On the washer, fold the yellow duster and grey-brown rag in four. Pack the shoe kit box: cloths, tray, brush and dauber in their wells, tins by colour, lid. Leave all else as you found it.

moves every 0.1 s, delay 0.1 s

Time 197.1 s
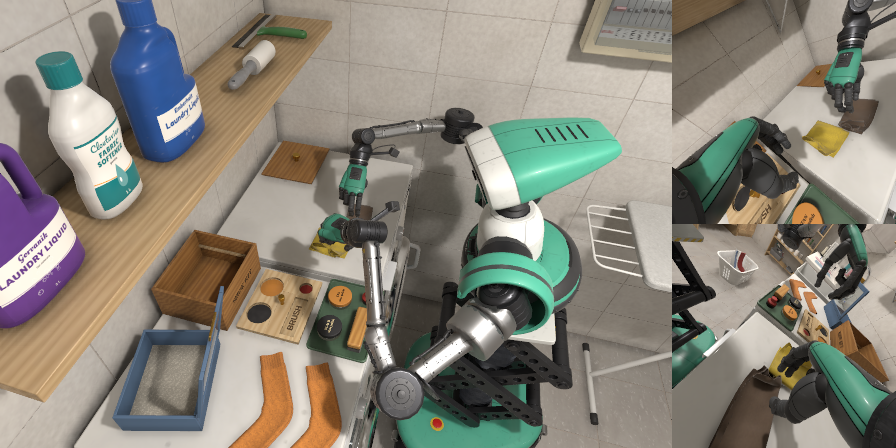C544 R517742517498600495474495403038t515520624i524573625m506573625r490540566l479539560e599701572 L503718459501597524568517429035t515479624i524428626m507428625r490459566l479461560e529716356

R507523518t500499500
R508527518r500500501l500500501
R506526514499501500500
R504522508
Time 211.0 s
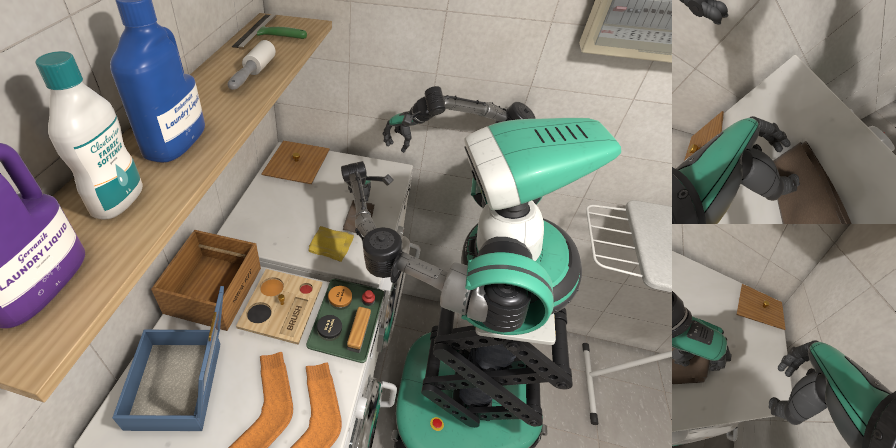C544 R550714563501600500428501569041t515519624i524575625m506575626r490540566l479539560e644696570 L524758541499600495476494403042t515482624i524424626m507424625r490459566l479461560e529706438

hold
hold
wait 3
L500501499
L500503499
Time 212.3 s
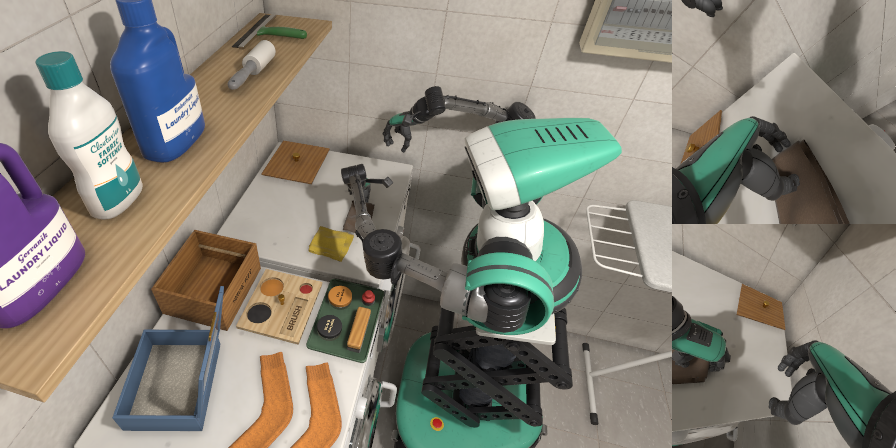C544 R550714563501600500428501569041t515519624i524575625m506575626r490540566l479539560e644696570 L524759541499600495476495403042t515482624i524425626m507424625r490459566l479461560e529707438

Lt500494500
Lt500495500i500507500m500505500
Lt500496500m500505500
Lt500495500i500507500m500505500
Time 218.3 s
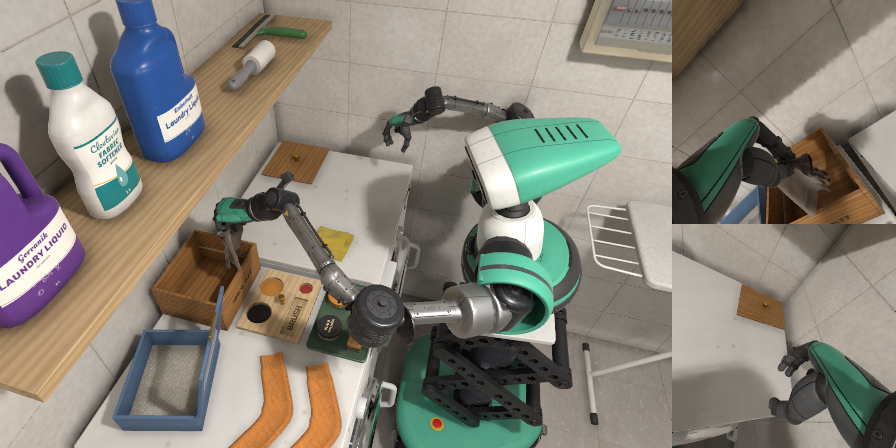C544 R550714563501600500428501569041t515519624i524575625m506575626r490540566l479539560e644697570 L432707459468594510590534472000t513465625i524452625m506450626r490457556l478458551e518683378

L498540502e499513497
L496539502e498514500
L492538503e496515506
L487534504
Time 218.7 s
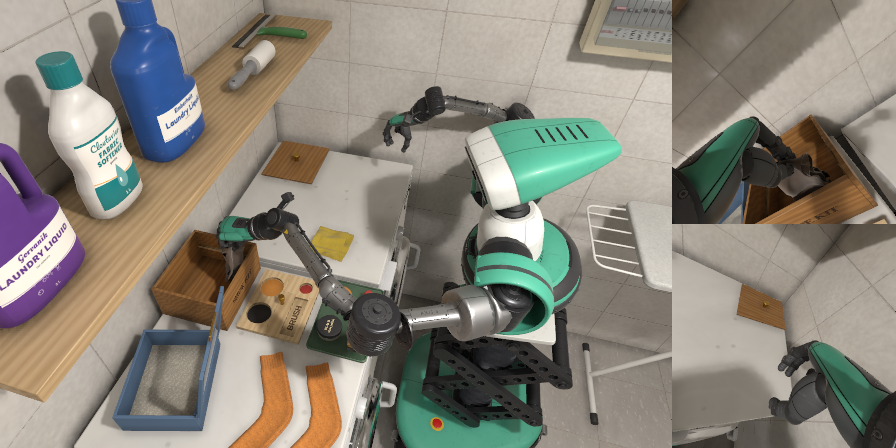C544 R550714563501600500428501569041t515519624i524575625m506575626r490540566l479539560e644697570 L431723460467594510590534472000t513465625i524452625m506450626r490457556l478458551e518689377

L482529505
L478527506
L475524507
L474523508
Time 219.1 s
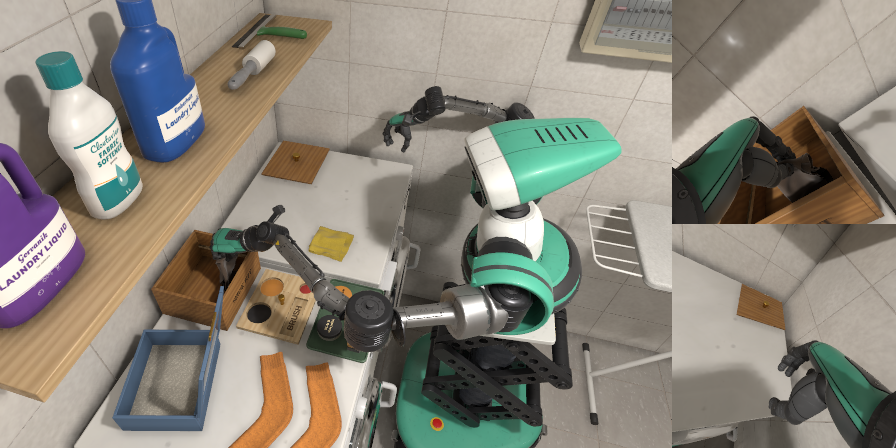C544 R550714563501600500428500569041t515519624i524575625m506575626r490540566l479539560e644697571 L423735462468594510590534472000t513465625i524452625m506450626r490457556l478458551e516695382

L473522508
L474521508
L476520507
L480521507
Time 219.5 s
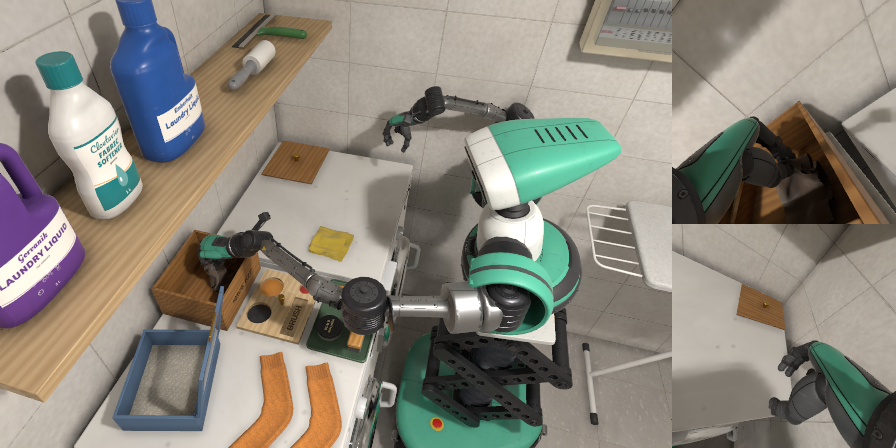C544 R550714563501600500428501569041t515519624i524575625m506575626r490540566l479539560e644697571 L413744465468594510590534472000t513465625i524452625m506450626r490457556l478458551e515700395

L483519505
L487516504
L491511503500499500500
L496507502
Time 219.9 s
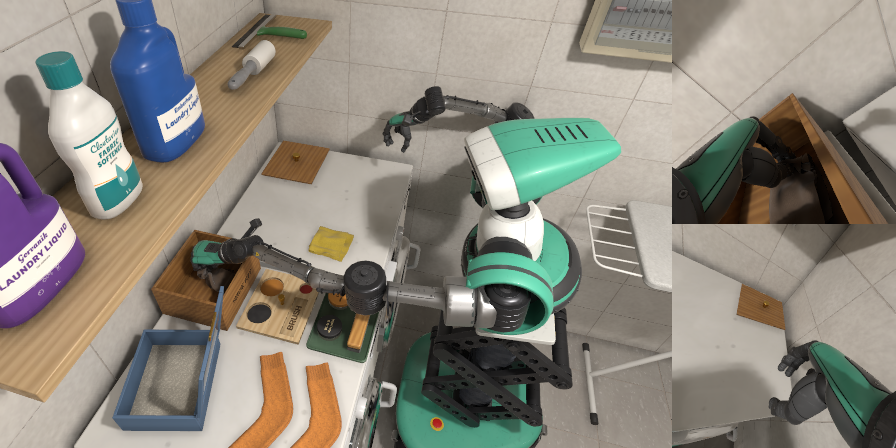C544 R550714563501600500428501569041t515519624i524575625m506575626r490540566l479539560e644697571 L406751467468594511590534472000t513465625i524452625m506450626r490457556l478458551e517705411

L499504501
hold
hold
hold
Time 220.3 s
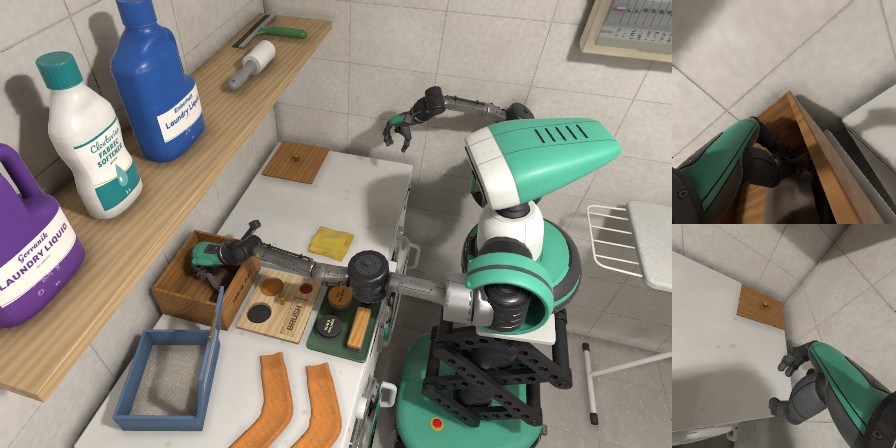C544 R550714563501600500428501569041t515519624i524575625m506575626r490540566l479539560e644697571 L406753467468594510590534472000t513465625i524452625m506450626r490457556l478458551e519706420

hold
L500499500
hold
Lt503486495i498505498m500505497r500500501l500500501
L500499500t503497498i501492502m501494499r501502503l501502502
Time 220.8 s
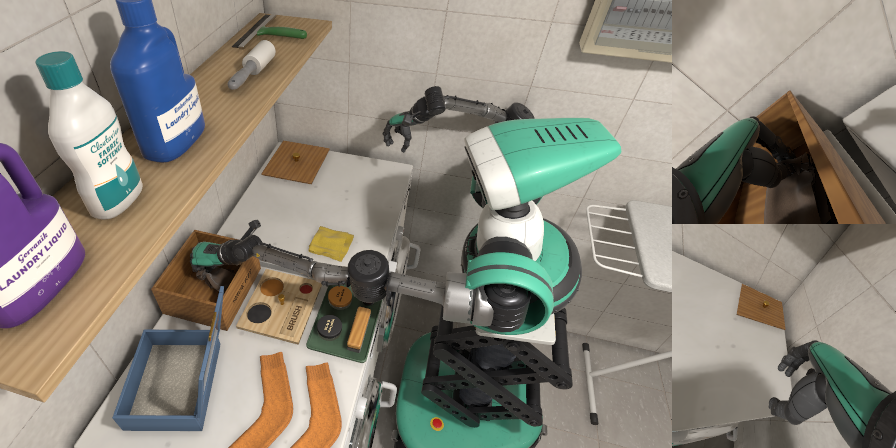C544 R550714563501600500428501569041t515519624i524575625m506575626r490540566l479539560e644697571 L406753467468594510590534472000t513465625i524452625m506450626r490457556l478458551e519706420

Lt502509499i502480502m501482500r500502506l501501505
Lt502514500i501477501m500480500r500502509l501502504
Lt501515500i500482498m500483500l500501503
Lt500508500i499491498m499492500l500500502
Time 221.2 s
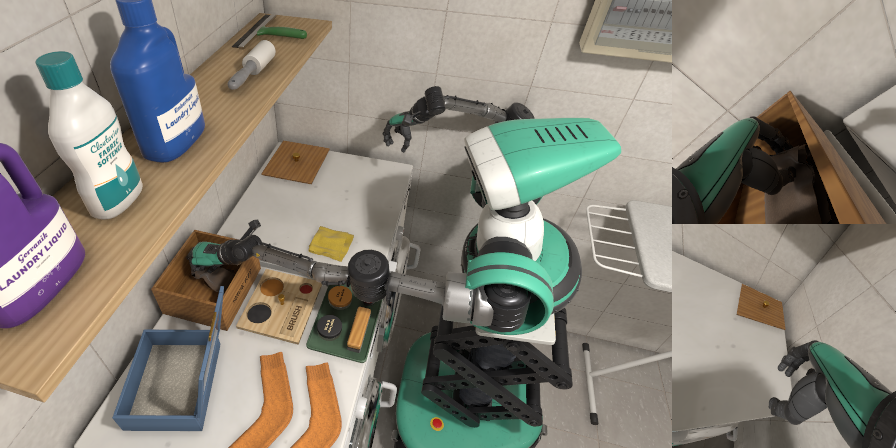C544 R550714563501600500428501569041t515519624i524575625m506575626r490540566l479539560e644697571 L406753467467594510590534472026t515474624i525433627m507432625r490460563l479460555e519706420

Ll500500502
hold
L500499500l500500502
L500498500
L500497500
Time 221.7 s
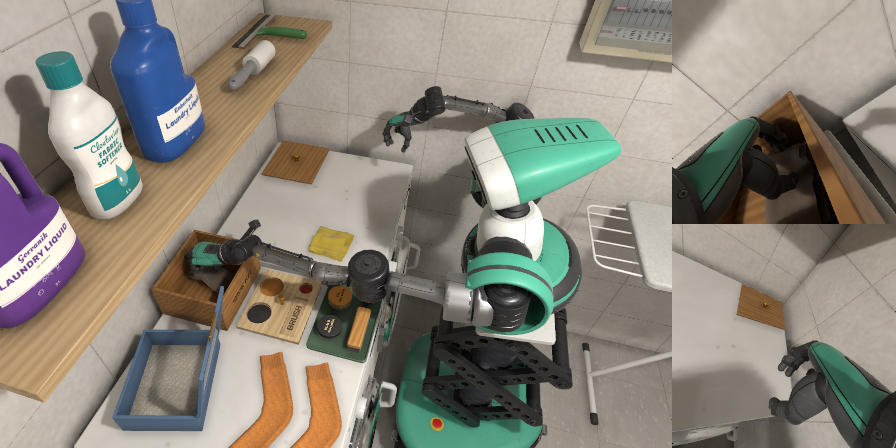C544 R550714563501600500428501569041t515519624i524575625m506575626r490540566l479539560e644697571 L406753467468594510590534472036t515479624i524428625m506427625r490460566l478460558e519706420

Ll501501501
L500497500
L500496500e497499493
L501490500e494496479
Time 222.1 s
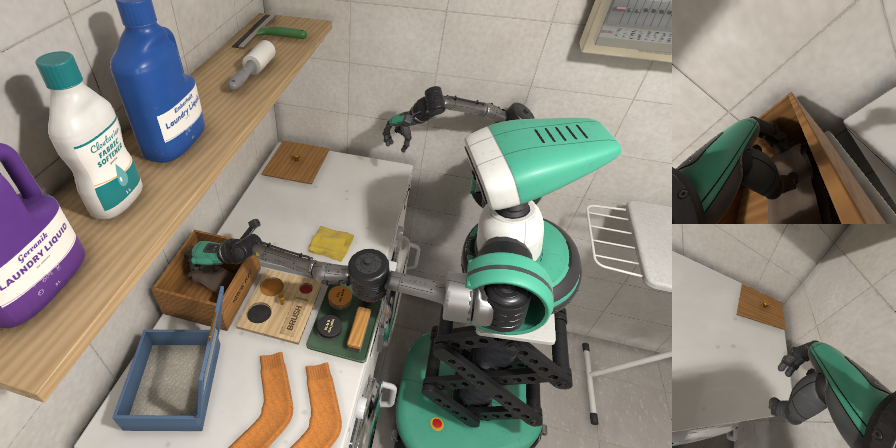C544 R550714563501600500428501569041t515519624i524575625m506575626r490540566l479539560e644697571 L406752467468594510590534472036t515479624i524428625m506427625r490460566l479461559e520705421

L504483498e490491466
L507473497
L509465496
L509457498
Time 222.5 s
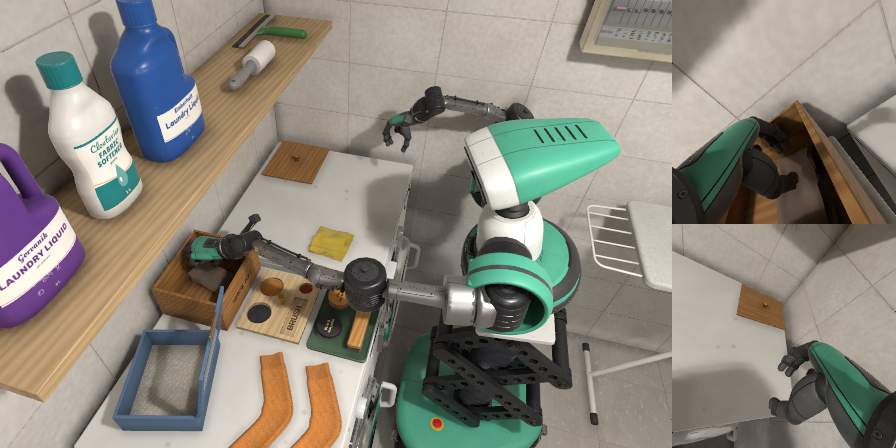C544 R550714563501600500428501569041t515519624i524575625m506575626r490540566l479539560e644697571 L407746467467594510590534472036t515479624i524428625m506427625r490460566l479461559e516702410

L508452498
L510452500500502499500
L515455500499504499500
L527464503498510497500e501482474
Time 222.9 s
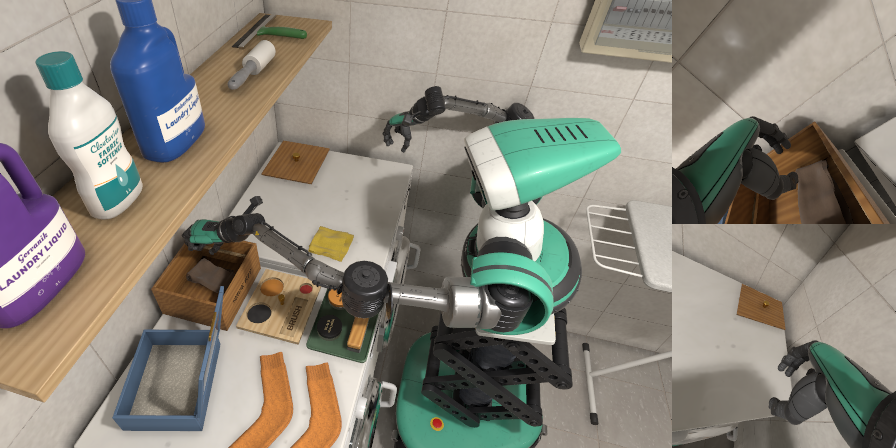C544 R550714563501600500428501569041t515519624i524575625m506575626r490540566l479539560e644697571 L410728466468594510590534472036t515479624i524428625m506427625r490460566l479461559e515694402

L542476507497517495500e502486465
L554486511496523493500e503492463
L560492513495525492500e503496469
L561493514495526492500
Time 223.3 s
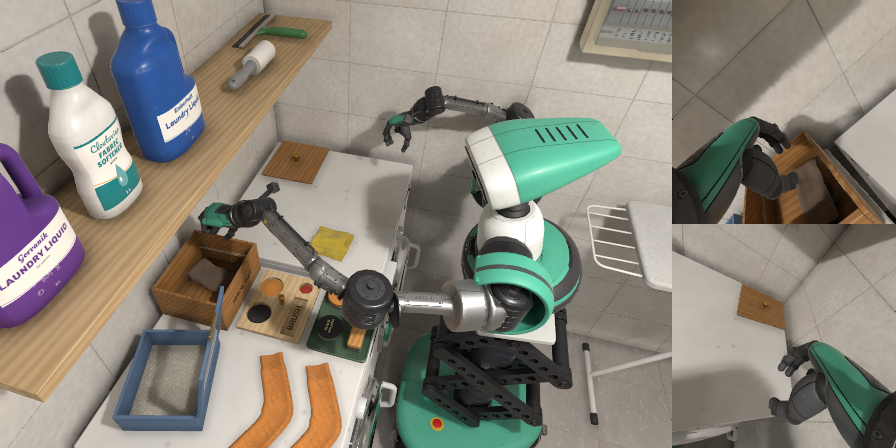C544 R550714563501600500428501569041t515519624i524575625m506575626r490540566l479539560e644697570 L425717469475596512584528453036t515479624i524428625m506427625r490460566l479461559e515689389

L562493515495527492500
L560499518495528492500
L556507524494528494500
L553516529495528496500e498506506
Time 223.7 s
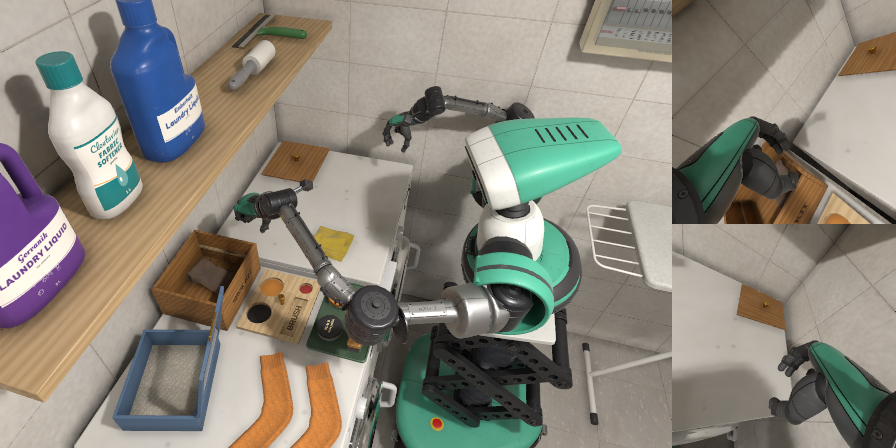C544 R550714563501600500428501569041t515519624i524575625m506575626r490540566l479539560e644697570 L450715474488599512564517425036t515479624i524428625m506427625r490460566l479461559e517689381

L551522533495528497500
L550523534495529498500
L551524535495529498500
L550523534496529498500
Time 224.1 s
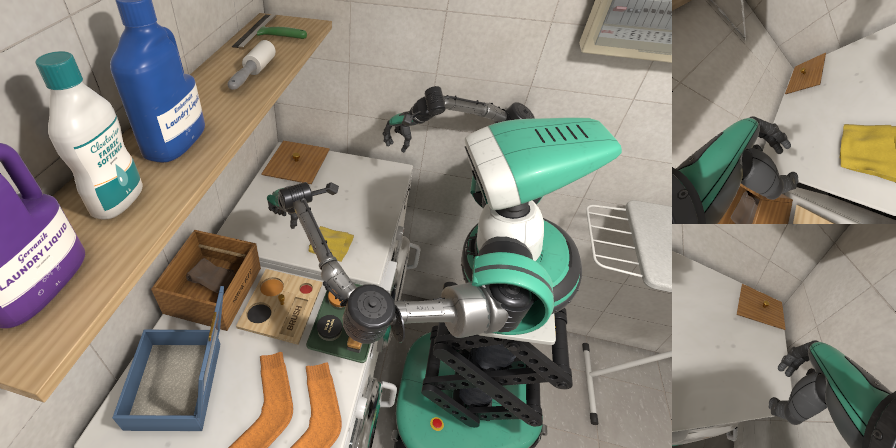C544 R550714563501600500428501569041t515519624i524575625m506575626r490540566l479539560e644697570 L471722486495600507531508405036t515479624i524428625m506427625r490460566l479461559e516692385

L550523534496528498500
L546525532496527498500e498510533
L541528530495526499500e500510535
L531532525495523500500e502512533
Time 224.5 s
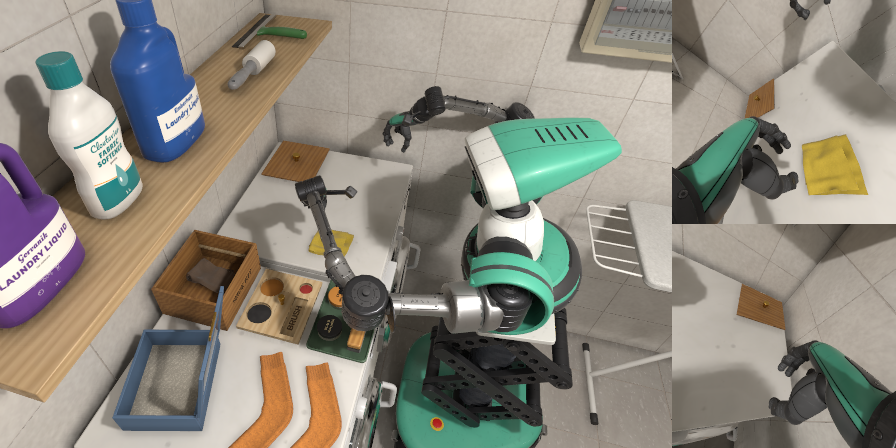C544 R550714563501600500428501569041t515519624i524575625m506575626r490540566l479539560e644697571 L491732499499600502493502400036t515479624i524428625m506427625r490460566l479461559e515697396

L520535521496519500500e504514531
L510531514497514501500
L504520507498508501500
L501509502
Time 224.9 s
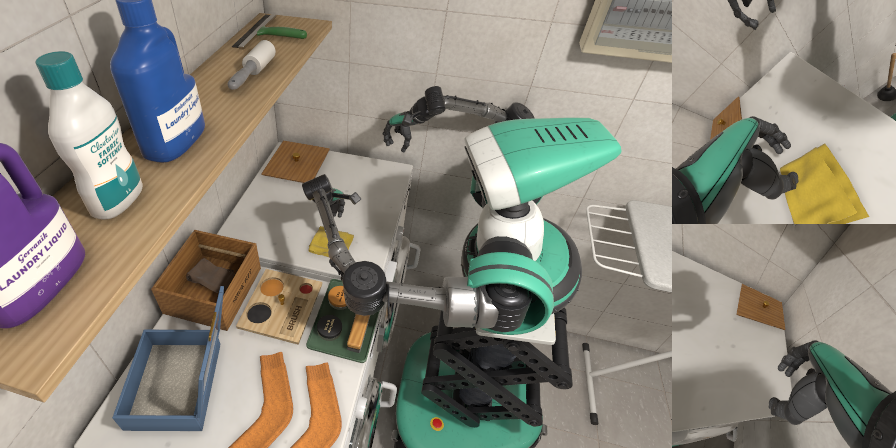C544 R550714563501600500428501569041t515519624i524575625m506575626r490540566l479539560e644697571 L500745508499600496466496406036t515479624i524428625m506427625r490460566l479461559e516702408

hold
L500500500500500500500
hold
hold
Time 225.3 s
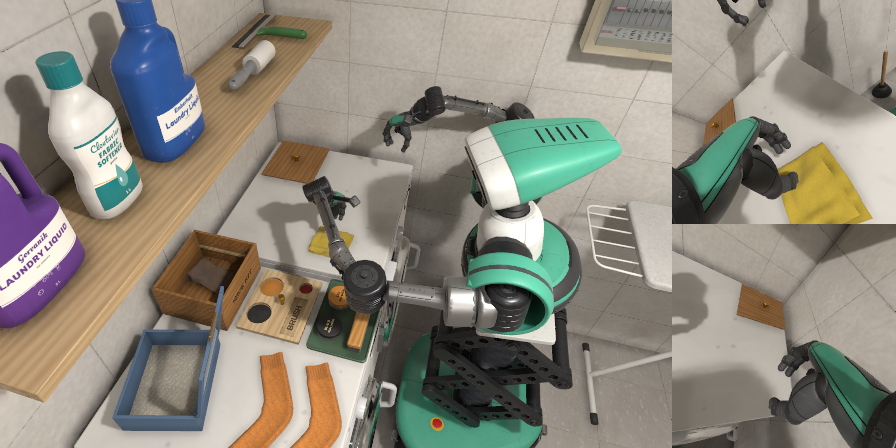C544 R550714563501600500428501569041t515519624i524575625m506575626r490540566l479539560e644697570 L500747508498600495463495407036t515479624i524428625m506427625r490460566l479461559e516703410

hold
hold
L500504499t500503500i500497500m500497500
L499509499
L499517499500499500500t500503500i500497500
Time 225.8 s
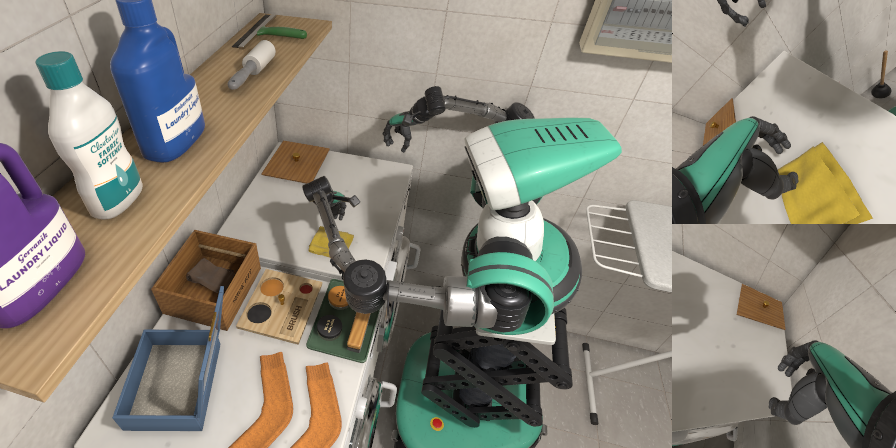C544 R550714563501600500428501569041t515519624i524575625m506575626r490540566l479539560e644697570 L500747508498600495463495407037t515479624i524427625m506427625r490460566l479461559e516703410

L498520499
L499521499500499500500
L499518499500499500500
L500513499
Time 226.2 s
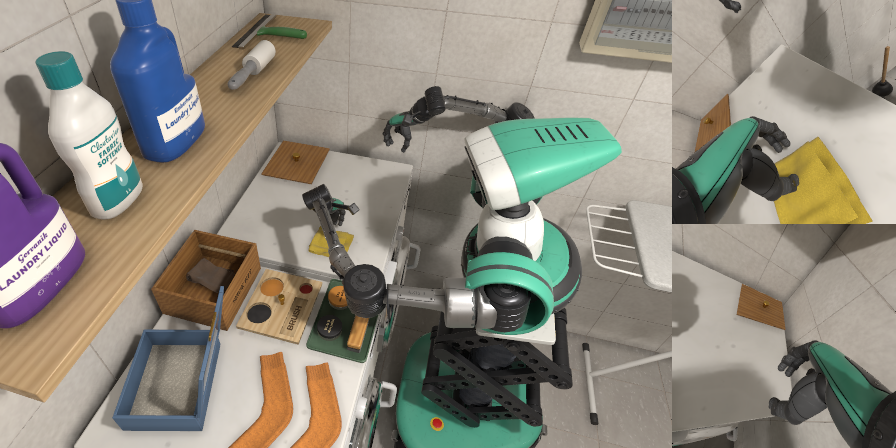C544 R550714563501600500428501569041t515519624i524575625m506575626r490540566l479539560e644697570 L500755508498600495464495407042t515482624i524424625m506425625r490460566l479461559e517707410

L500508500
hold
hold
hold
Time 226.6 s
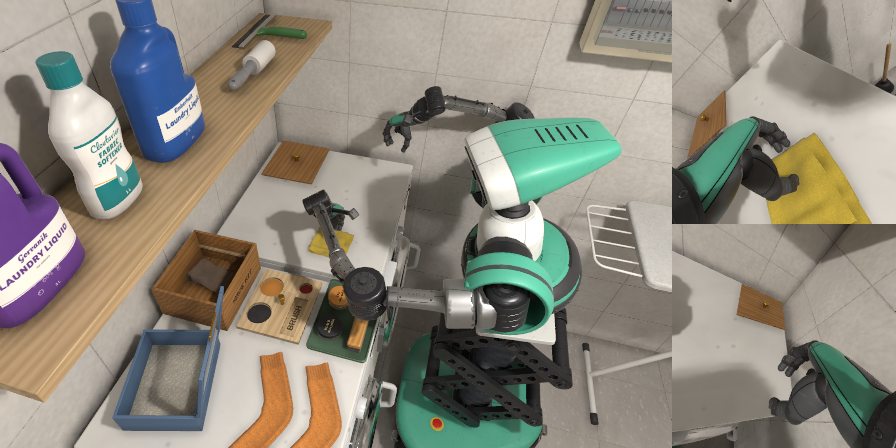C544 R550714563501600500428501569041t515519624i524575625m506575626r490540566l479539560e644697570 L500759508498600495465495407042t515482624i524424625m506425625r490460566l479461559e517709410

hold
hold
hold
L501499500
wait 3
L500501499
L500503499
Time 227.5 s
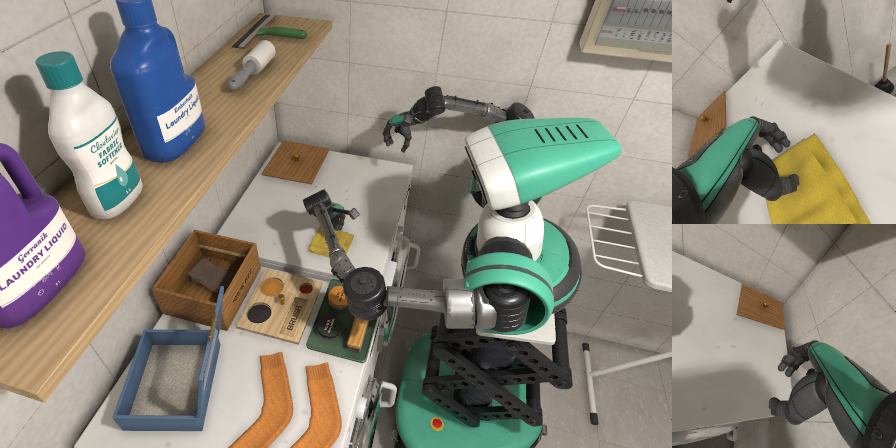C544 R550714563501600500428501569041t515519624i524575625m506575626r490540566l479539560e644697570 L500758508498600495465495407042t515482624i524424625m506425625r490460566l479461559e517708409

hold
L500501500
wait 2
L500501500
L500503500
hold
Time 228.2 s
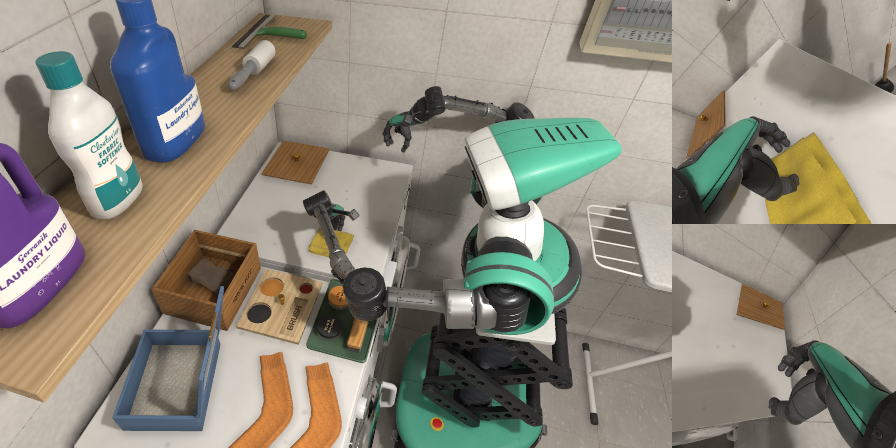C544 R550714563501600500428501569041t515519624i524575625m506575626r490540566l479539560e644697570 L500759508498600495465495407042t515482624i524424625m506425625r490460566l479461559e517709409

Lm501499500
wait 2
Lt500495500i500504500m500504500
hold
Li500504500m500505500
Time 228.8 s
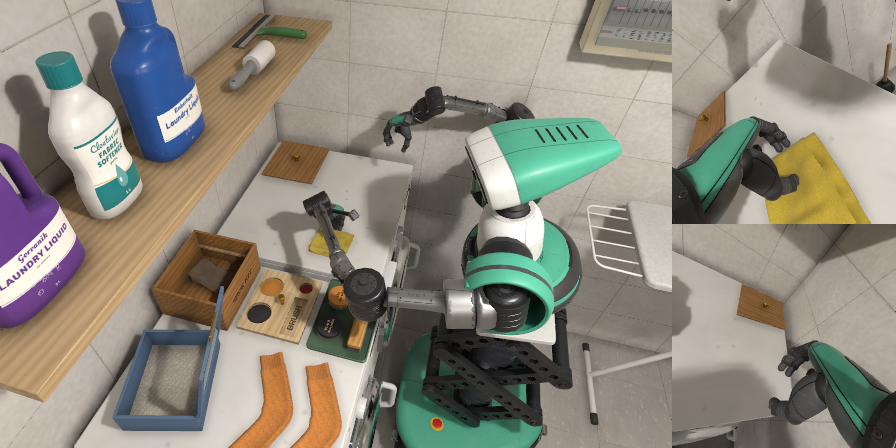C544 R550714563501600500428501569041t515519624i524575625m506575626r490540566l479539560e644697570 L500759508498600496465495406039t515480624i524425625m507426625r490460566l479461559e517709409

Lt500496500i500505500m500505500
Lt500496500
Li500505500m500505500
Lt500496500i499505500m500505500
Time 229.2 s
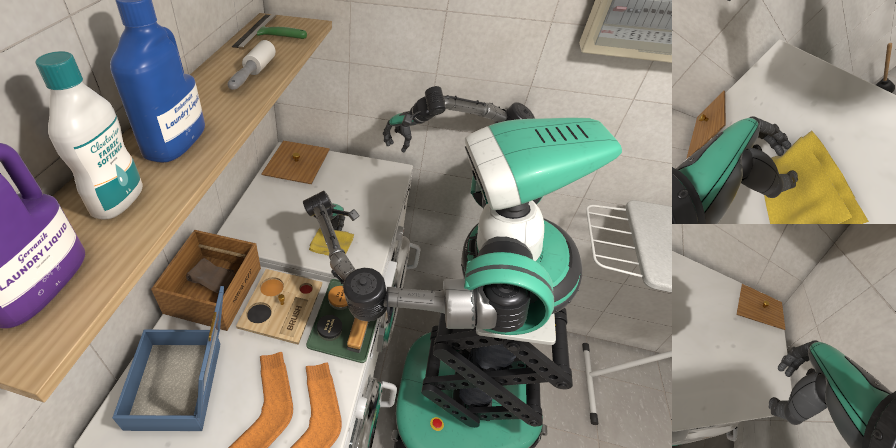C544 R550714563501600500428501569041t515519624i524575625m506575626r490540566l479539560e644697570 L500759508498600496465495406030t515476624i524429625m507432625r490460566l479461559e517709410

Lt500496500i499505500m500505500
Lt500496500i500505500m500505500
Lt500495500i500505500m500505500
Lt500495500i500505500m500505500
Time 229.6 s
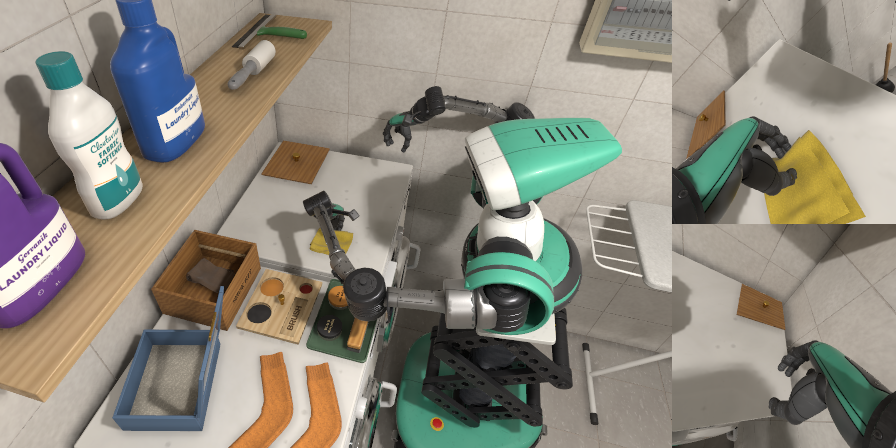C544 R550714563501600500428501569041t515519624i524575625m506575626r490540566l479539560e644697570 L500759508498600495465495406022t515473624i524434625m507438625r490460566l479461559e517709409

Lt500495500i500506500m500505500
Lt500495500i500506500m500505500
Lt500494500i500506500m500505500
Lt501493500i500506500m500506500
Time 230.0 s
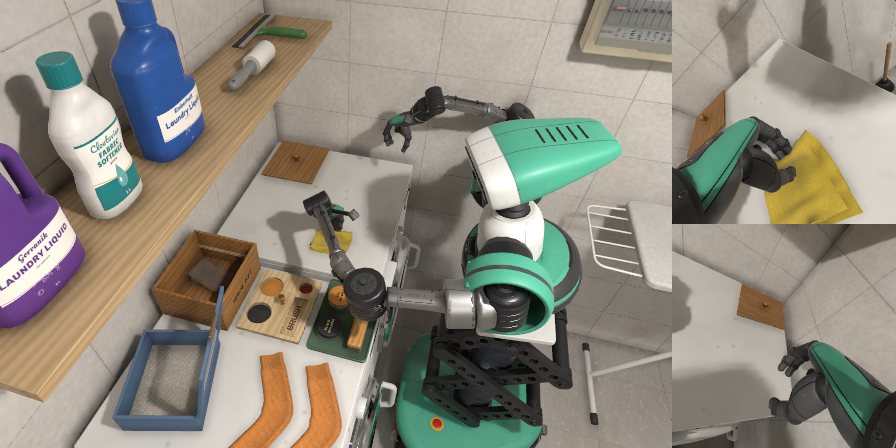C544 R550714563501600500428501569041t515519624i524575625m506575626r490540566l479539560e644697570 L500759508498600495465495406012t514470625i524441626m507443626r490460566l479461559e517709409

Lt501492499i500506499m500506499
Lt501497499i500507499m500507499
Li500506499m499507499
Li499505499m499507499
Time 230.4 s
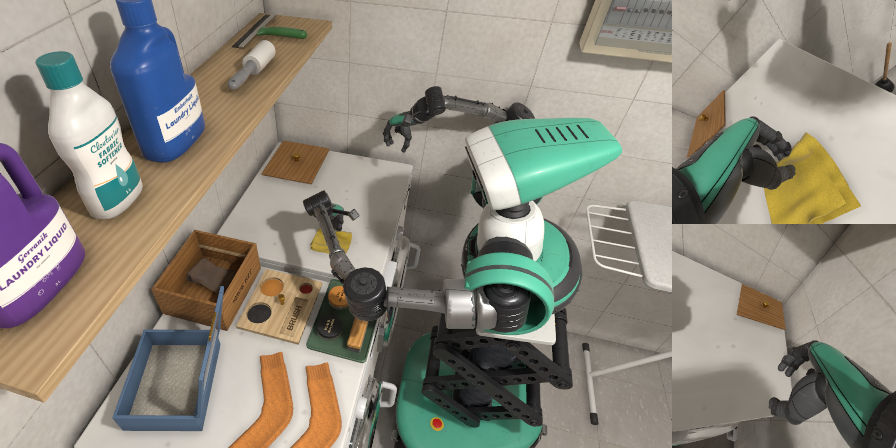C544 R550714563501600500428501569041t515519624i524575625m506575626r490540566l479539560e644697570 L500759508498600495465495407005t514468625i524447626m507448626r490460566l479461559e517709410

Li499505499
Lt501492499i499501500m500503498
Lt502487497i498503499m499505497r500499498l500500498
Lt502482495i498506498m499508496r500500497
